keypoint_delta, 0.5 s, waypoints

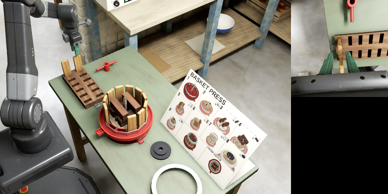R -338 1048 1235, -1 100 0, 58 0 -82, 30. Base. Camera 1210, 1 75 66, 100 -1 0

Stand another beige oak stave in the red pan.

R501537499 B500500500
